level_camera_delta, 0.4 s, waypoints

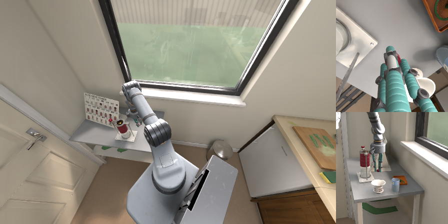R -280 877 628, -1 100 0, 19 0 98, 27. Base. Camera 989, 0 75 67, 100 0 0

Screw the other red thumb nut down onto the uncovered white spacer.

R484399503499432500491 B500500500
